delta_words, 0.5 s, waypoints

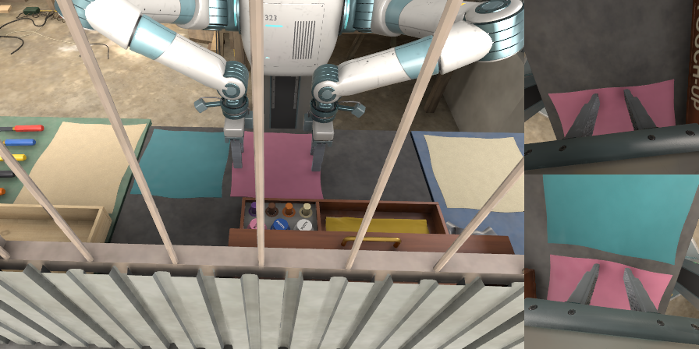R -73 762 699, 0 100 0, 3 0 100, 50. L 146 763 687, 0 100 0, -4 0 -100, 50. Base. Camera 784, -1 77 64, 100 1 0

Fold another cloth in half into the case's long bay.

R down 11 near 1 L down 9 B500500500
